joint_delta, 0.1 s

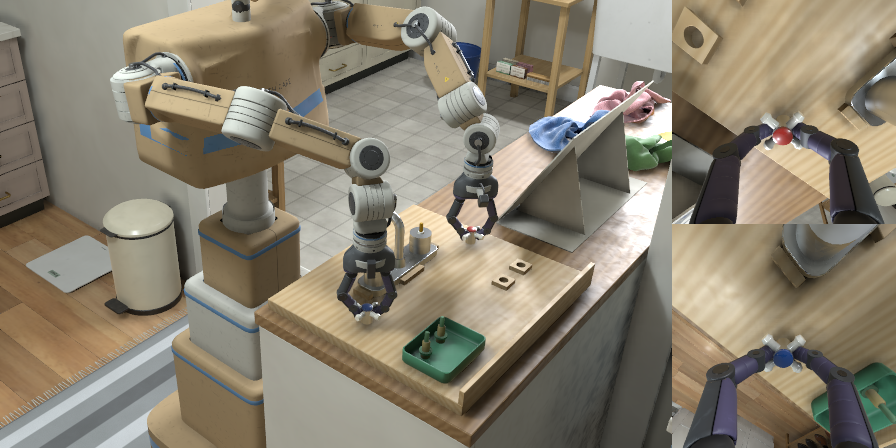R joints 100 1 -130 51 -63 31 100, 510 -182 54, 0 0 -100, 71 70 0, 16, tips 0 -18 145, 0 15 146. L joints 104 -2 -142 57 -48 38 -158, 510 176 53, 0 0 -100, -71 -70 0, 15, tips 0 15 145, 0 -17 146. Torso joints 546. Base. Camera 1218 -1111 960, -55 65 -52, 76 65 0

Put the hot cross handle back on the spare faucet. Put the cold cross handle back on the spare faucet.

R543505521529466510503484t500521490i500472486 L550504515535479517507485t500480490i500530485
